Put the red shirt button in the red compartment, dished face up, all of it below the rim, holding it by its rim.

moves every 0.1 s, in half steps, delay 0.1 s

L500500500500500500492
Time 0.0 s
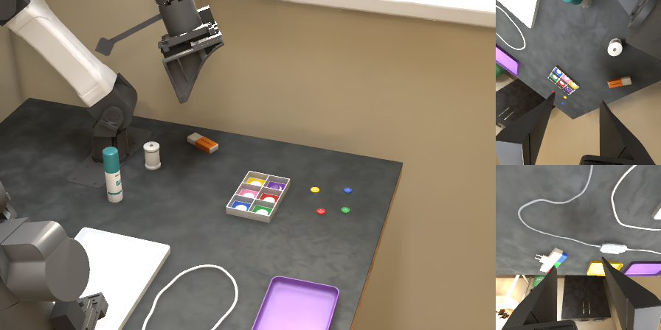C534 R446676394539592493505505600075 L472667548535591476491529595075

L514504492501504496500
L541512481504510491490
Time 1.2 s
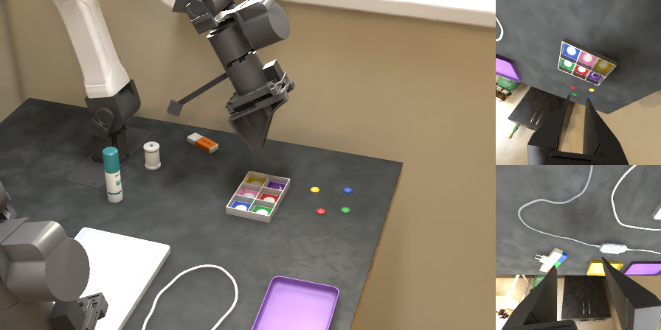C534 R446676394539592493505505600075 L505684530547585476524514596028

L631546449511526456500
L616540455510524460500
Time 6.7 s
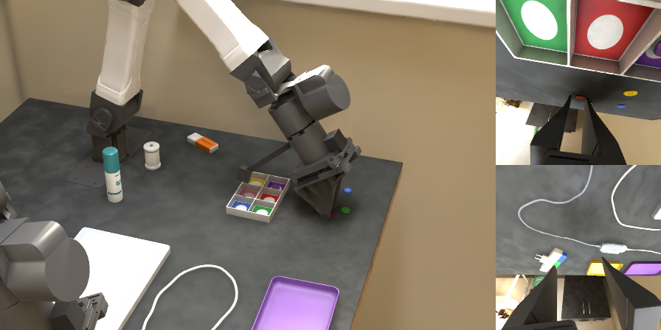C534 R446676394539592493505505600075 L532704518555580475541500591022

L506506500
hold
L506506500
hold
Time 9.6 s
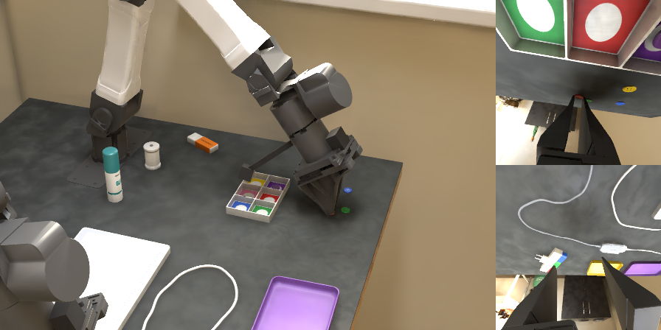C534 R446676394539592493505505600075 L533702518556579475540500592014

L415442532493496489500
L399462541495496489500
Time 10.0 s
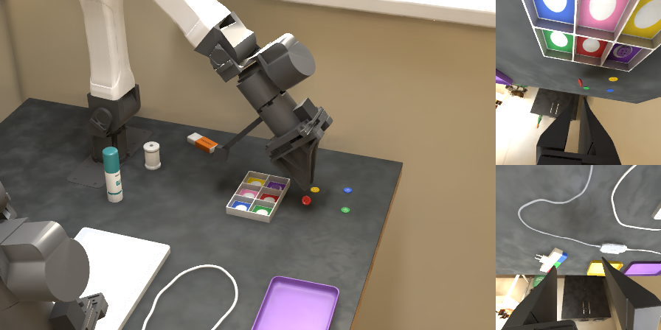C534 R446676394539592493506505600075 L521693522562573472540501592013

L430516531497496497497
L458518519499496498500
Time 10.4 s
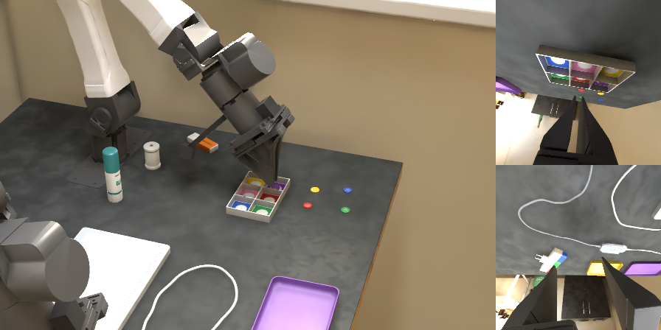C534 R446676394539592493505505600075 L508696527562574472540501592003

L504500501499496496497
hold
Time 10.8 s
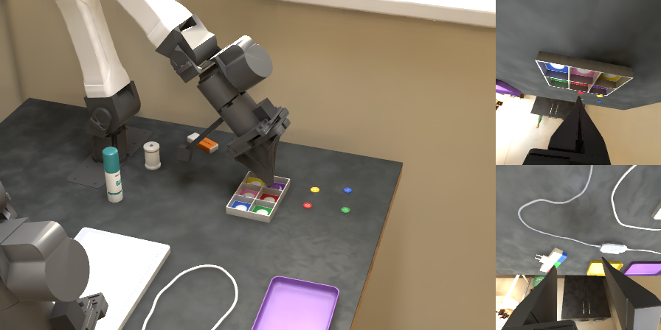C534 R446676394539592493505505600075 L508696527562573473540501592000

L519500495510502522500
L533502491515502535500
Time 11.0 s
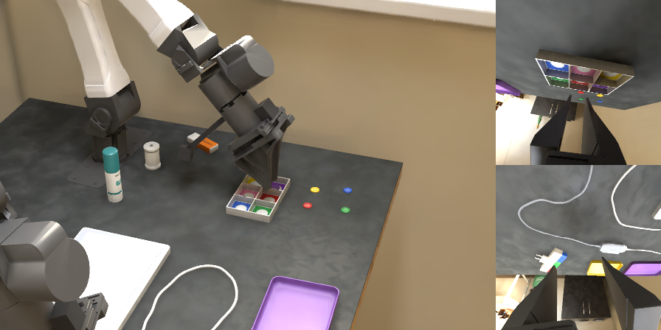C534 R446676394539592493506505600075 L509696527561574473539501592026

L535506493520504546500
L534514495523504556500
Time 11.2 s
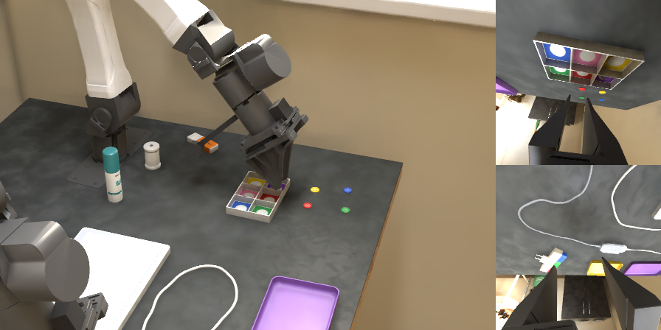C534 R446676394539592493505505600075 L514695525557578476539500592026

L527524499524504562500
L516532504527504565500
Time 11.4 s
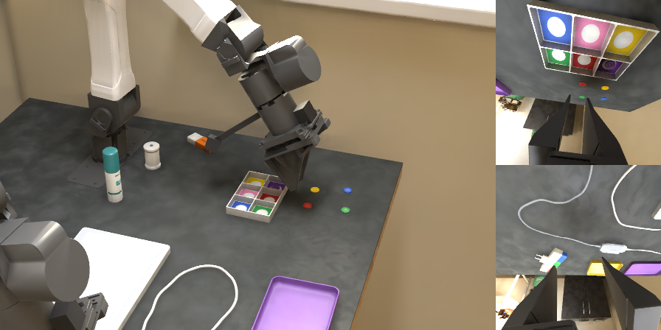C534 R446676394539592493505505600075 L520695524549585479539500592026

L506538507528506567500
L492536510525506564500
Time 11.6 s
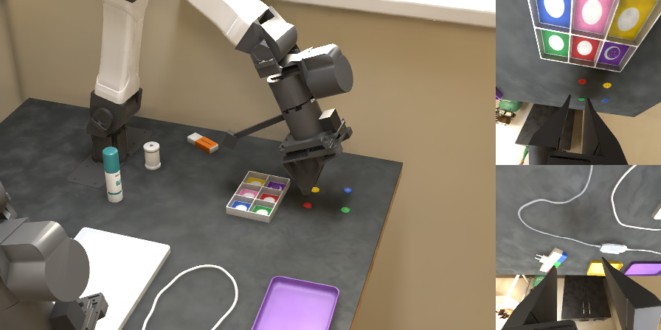C534 R446676394539592493505505600075 L525697523538591484539501592026

L483530513521506557500
L471520516516504545500
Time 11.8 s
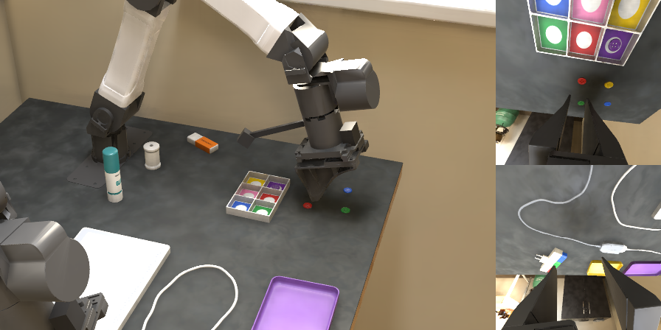C534 R446676394539592493505505600075 L527699522526596488539501592026

L469510514
hold
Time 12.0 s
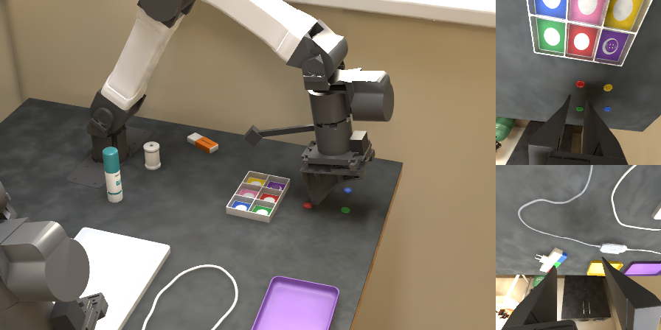C534 R446676394539592493505505600075 L527701523516598492540501592026

hold
L483510505503502510500
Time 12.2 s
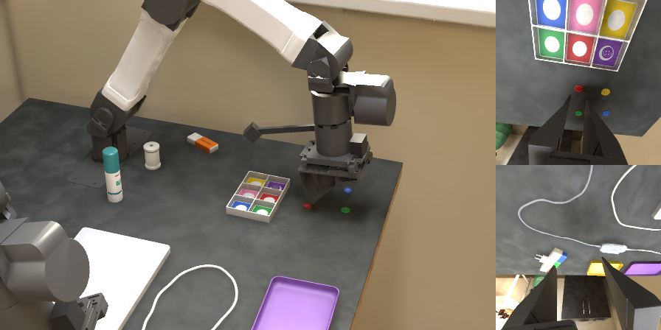C534 R446676394539592493505505600075 L525701524512599493540501592026

L486518502503504510500
L486524502503504512500
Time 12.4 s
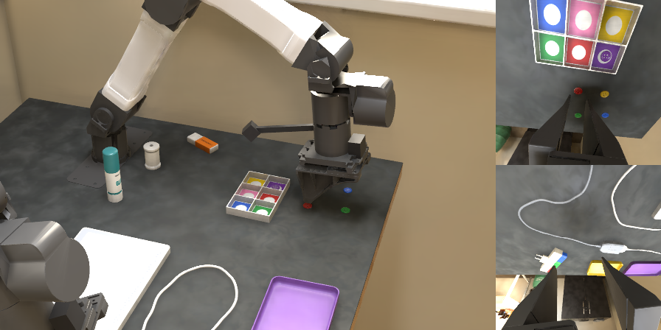C534 R446676394539592493505505600075 L524701524510599494540501592026

L488526501
L490520501503502510500
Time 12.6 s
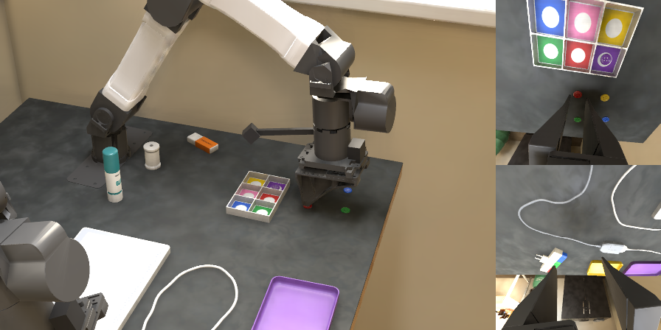C534 R446676394539592493505505600075 L523703524508600495540501592026

L492514500
L494510500
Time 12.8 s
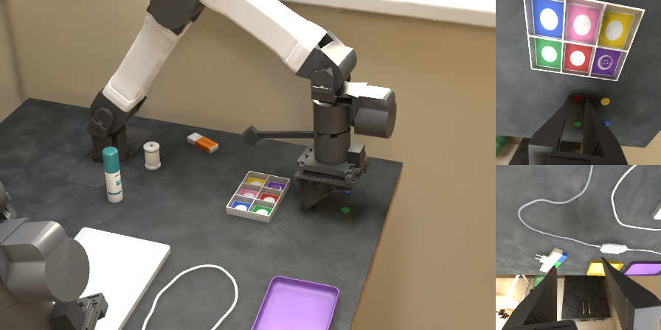C534 R446676394539592493505505600075 L523705524506600496540501592026

hold
hold
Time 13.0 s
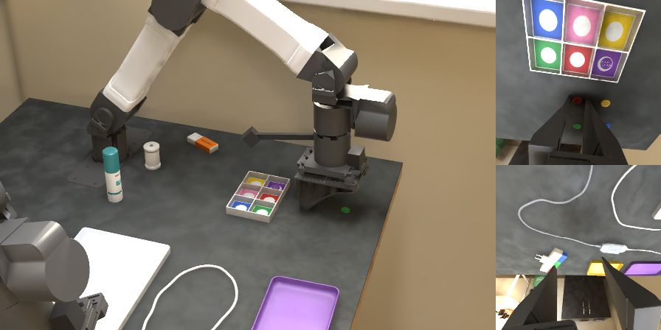C534 R446676394539592493505505600075 L522705524505600496540501592026

L498504499502502506500
L498504499503502510497
L498504499503502510500
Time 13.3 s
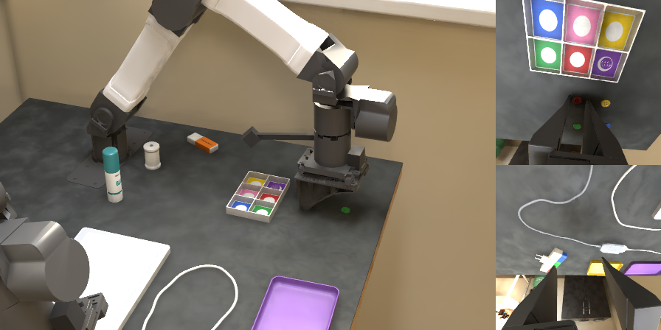C534 R446676394539592493505505600075 L522705524504600496540501591026

L498504499502502508497
hold
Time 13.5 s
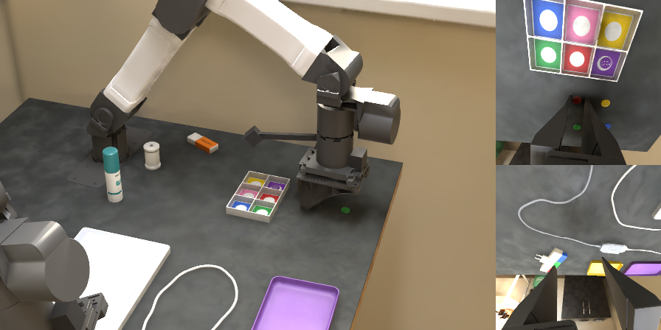C534 R446676394539592493505505600075 L523706524502600498540501591020

L498502499499502504497
hold
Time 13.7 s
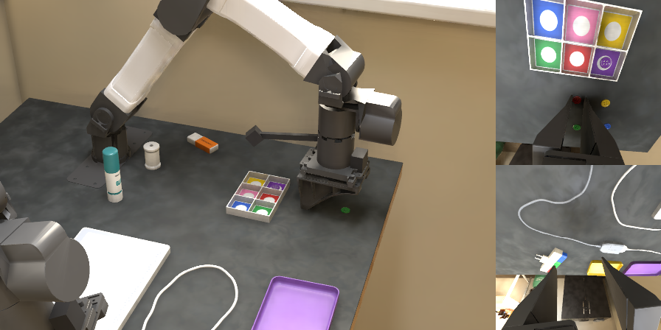C534 R446676394539592493505505600075 L523706524501600498540501591017

L497502497499502502497
hold
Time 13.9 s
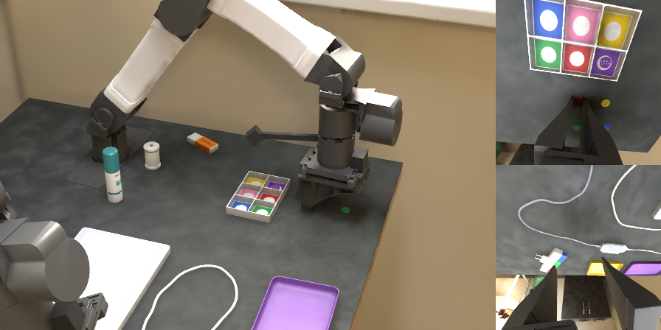C534 R446676394539592493505505600075 L523705524501600498540501591015

L497504497499502502497
hold
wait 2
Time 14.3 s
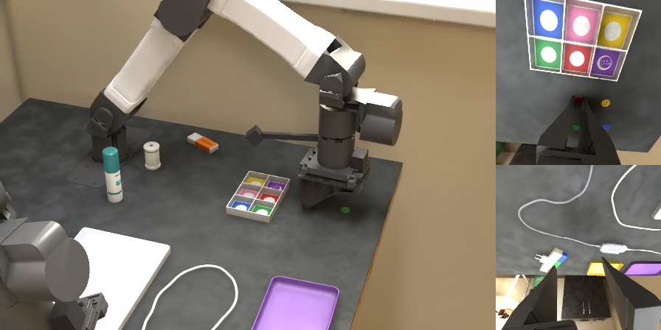C534 R446676394539592493505505600075 L522706524501600498541501591014

L498492499497500497500
L493482498496498493500
L483464498492496486500
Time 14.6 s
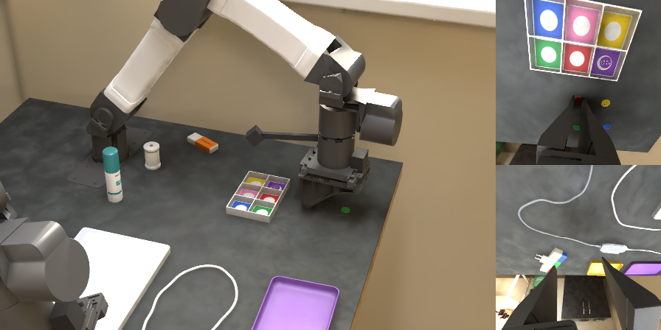C534 R446676394539592493505505600075 L522705524501600498540501591014

L471448499491494480500
L457450503488492478500
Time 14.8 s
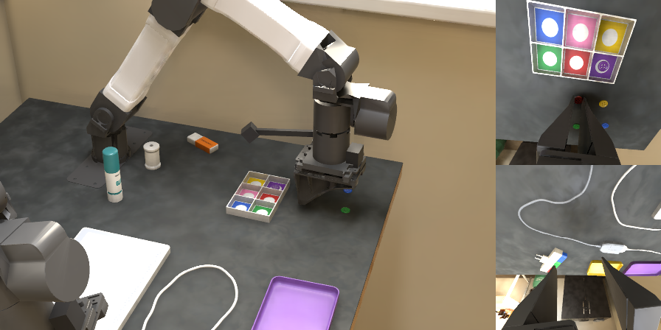C534 R446676394539592493505505600075 L520703525504600497540501592014

L446462506491492482500
L440484507493496489500
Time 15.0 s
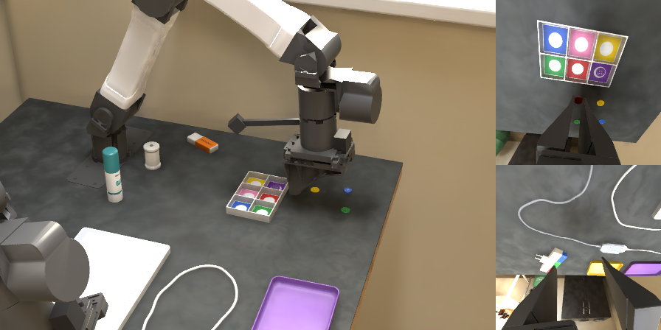C534 R446676394539592493506505600075 L516698526509599495539501592014

L442500507497498497500
L455512503500500500500
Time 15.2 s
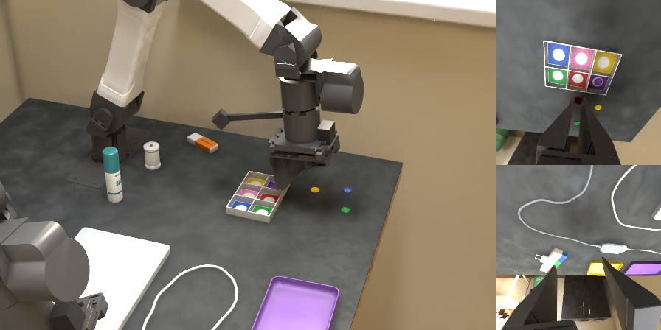C534 R446676394539592493506505600075 L511697527511599494539502592014

L471516499501500502500
L485512498501498502500
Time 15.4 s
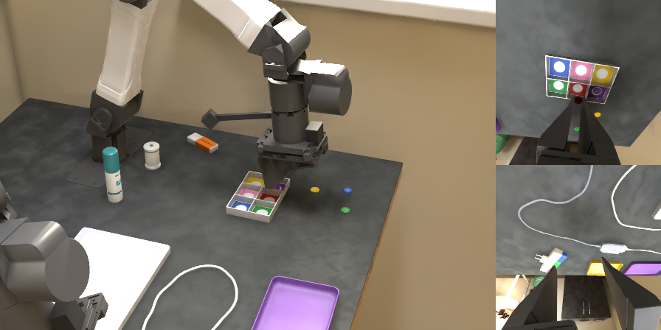C534 R446676394539592493505505600075 L507698527510599494539502592014

hold
hold
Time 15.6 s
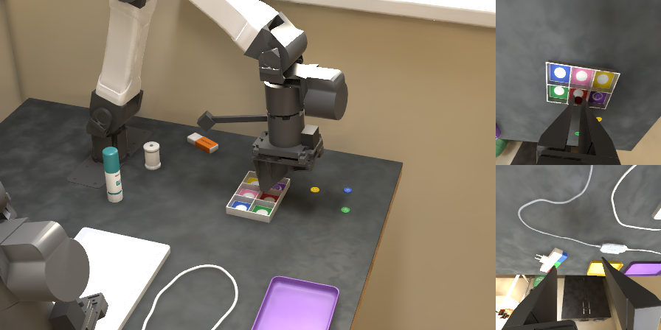C534 R446676394539592493505505600075 L505699527509599494540502592014

hold
L504508499501498502500
L506518500501498504500
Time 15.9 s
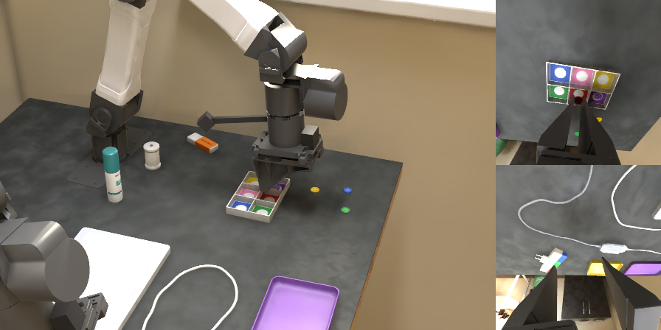C534 R446676394539592493505505600075 L505699527509599494539502592014

L506528500504498507500
L506530500504500509500
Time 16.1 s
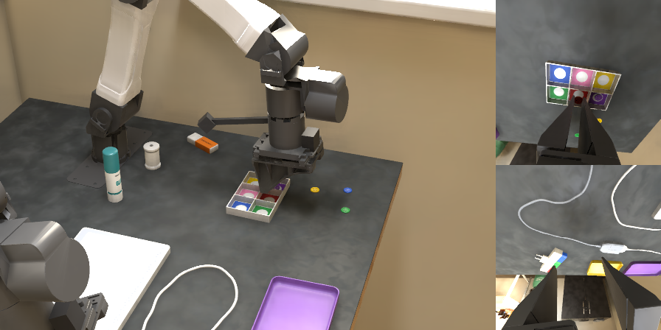C534 R446676394539592493505505600075 L506701527507600495539502592014

L506526498504500507500
L506520498503500505500
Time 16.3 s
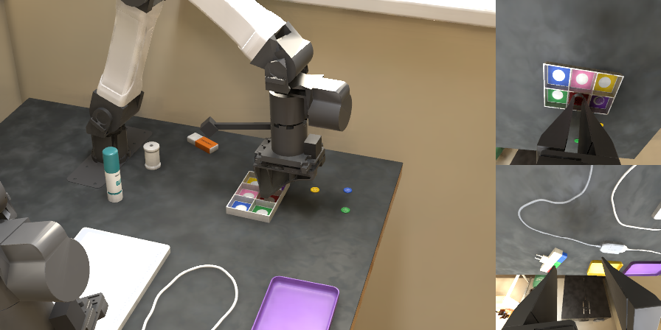C534 R446676394539592493505505600075 L506703527505600496539502592014

hold
hold
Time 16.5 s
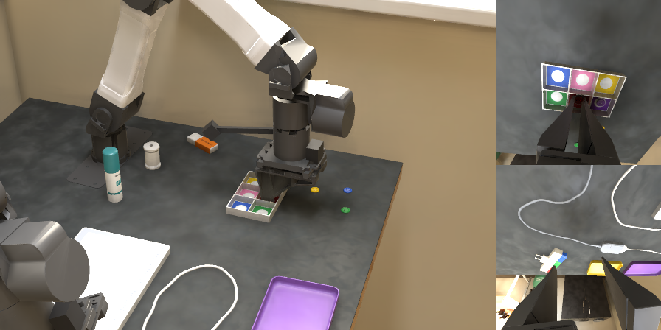C534 R446676394539592493505505600075 L506704527503600497539501592014

hold
hold
L502502501500500500505
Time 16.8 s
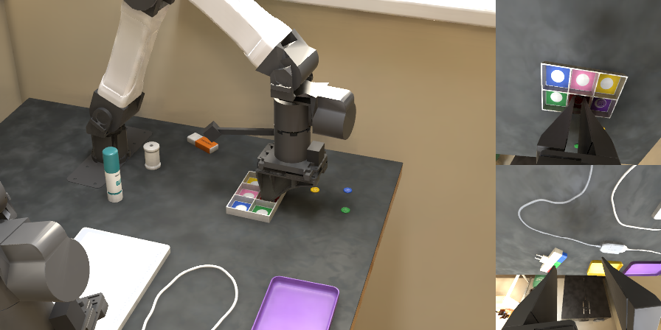C534 R446676394539592493505505600075 L506705527503600497539501592014

hold
hold
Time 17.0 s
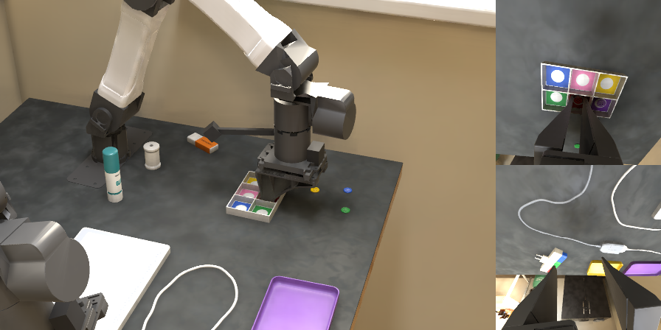C534 R446676394539592493505505600075 L506705527503600497539501592019

hold
L502498499
L502494499499500498500
L500484500498500494500
L498470501495500489500
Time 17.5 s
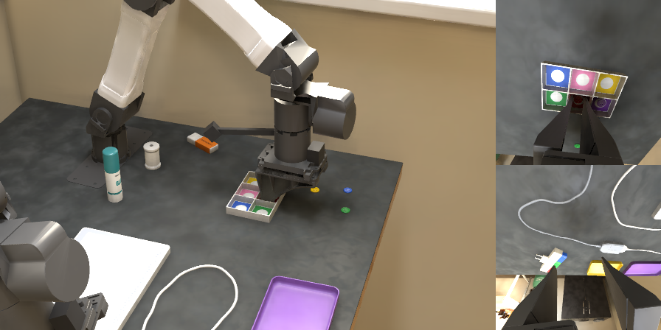C534 R446676394539592493505505600075 L506705527503600497539501592019

L496456501493500481500
L497444503490500471500
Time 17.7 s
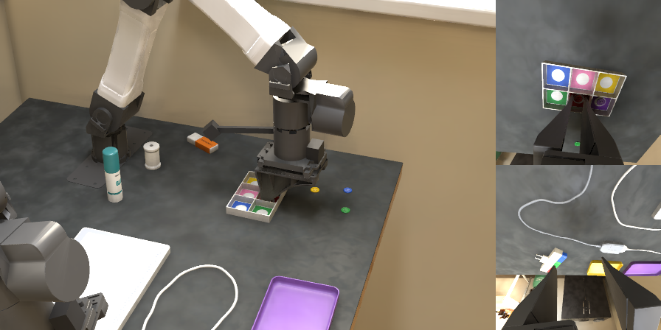C534 R446676394539592493505505600075 L506703527504600496539501592019

L495436503486498462526
L493430506484498457500
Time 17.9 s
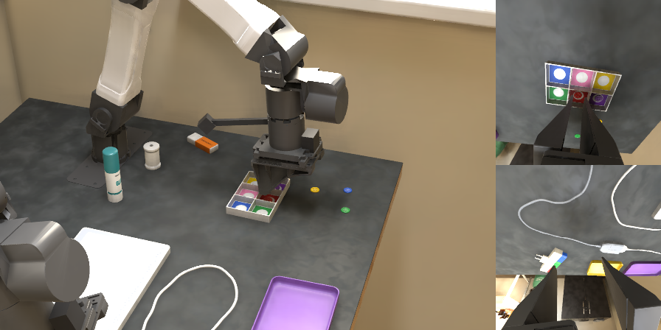C534 R446676394539592493505505600075 L505699527510599494539502592019

L489430507483498451500
L490434509483496451500
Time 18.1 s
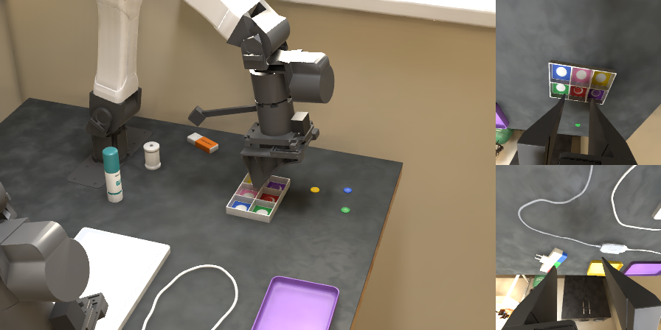C534 R446676394539592493506505600075 L504694528519598490540501592045

L489444507484496455530
L493456506485496460500
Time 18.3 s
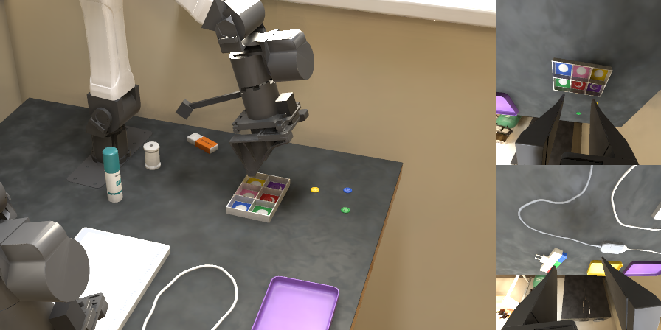C534 R446676394539592493506505600075 L502689529530594486540501592045

L499470502488496470500
hold
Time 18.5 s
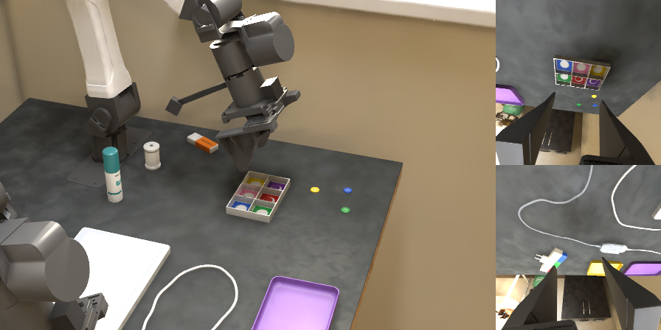C534 R446676394539592493505505600075 L500685530540590483540500592075

hold
hold
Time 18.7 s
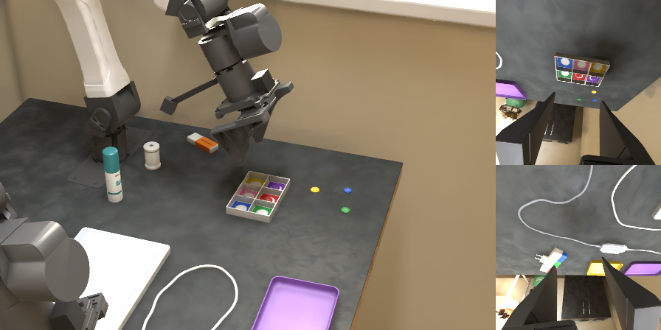C534 R446676394539592493505505600075 L499683530545587481540500592075

hold
L504498499499498496500
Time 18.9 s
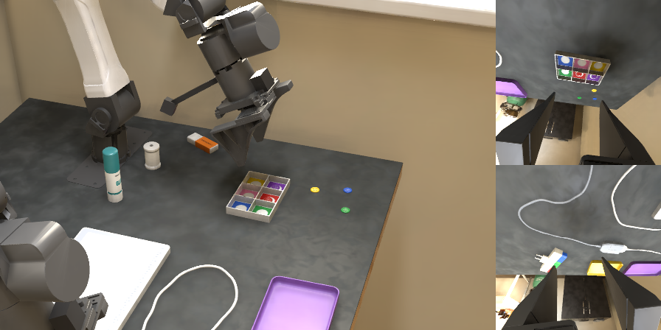C534 R446676394539592493505505600075 L500683530546587480539500592075

L504498499
hold
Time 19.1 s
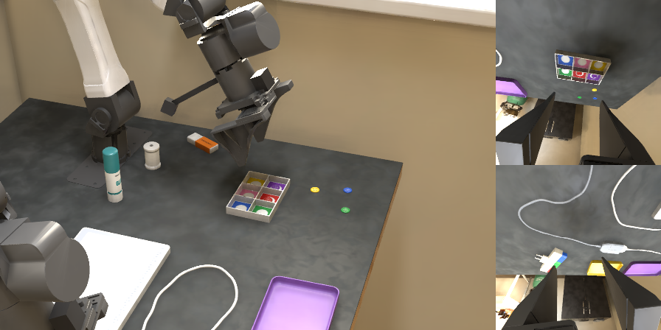C534 R446676394539592493505505600075 L500683530546586480539500592075

hold
hold
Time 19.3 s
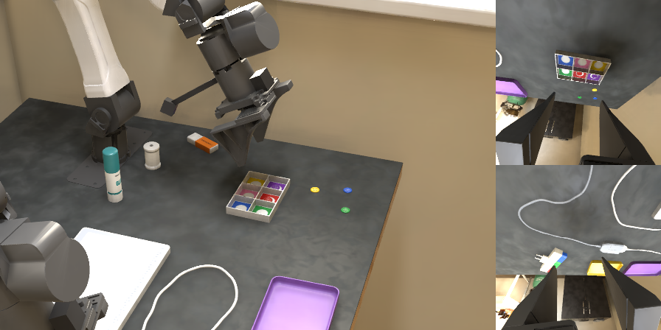C534 R446676394539592493505505600075 L500683530546586480539500592075

hold
hold
